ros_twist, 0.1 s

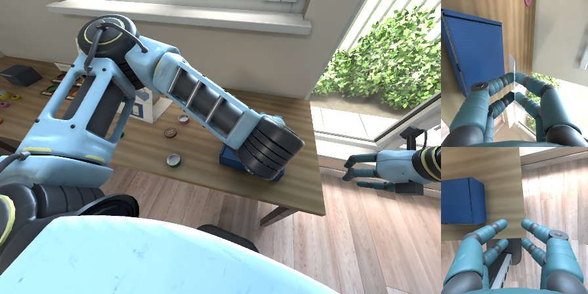R 396 -259 172, 25 17 -95, 1 -98 -18, 21, tips 19 -19 131, 19 19 131, -19 19 131, -19 -19 131. L 421 -1 223, 76 0 -65, 65 0 76, 0, tips 19 6 130, 19 -6 130, -19 -5 130, -19 7 130. Base. Head 20 55. Camera 120 22 536, 53 20 -82, 34 -94 0

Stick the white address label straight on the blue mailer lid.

right_twist: {linear: {x: 0.000, y: 0.000, z: 0.000}, angular: {x: 0.00, y: 0.00, z: 0.00}}
right_gripper: {position: 0.022}
right_thumb: {thumb_x: 0.000, thumb_y: 0.000, thumb_z: 0.000}
right_index: {index_x: 0.000, index_y: 0.000, index_z: 0.000}
right_middle: {middle_x: 0.000, middle_y: 0.000, middle_z: 0.000}
right_ring: {ring_x: 0.000, ring_y: 0.000, ring_z: 0.000}
left_twist: {linear: {x: 0.000, y: 0.000, z: 0.000}, angular: {x: 0.00, y: 0.00, z: 0.00}}
left_gripper: {position: 0.000}
left_thumb: {thumb_x: 0.000, thumb_y: 0.000, thumb_z: 0.000}
left_index: {index_x: 0.000, index_y: 0.000, index_z: 0.000}
left_middle: {middle_x: 0.000, middle_y: 0.000, middle_z: 0.000}
left_ring: {ring_x: 0.000, ring_y: 0.000, ring_z: 0.000}
cmd_vel: {linear: {x: 0.003, y: -0.045}, angular: {z: 0.00}}
head: {pan: 0.00, tilt: 0.00}
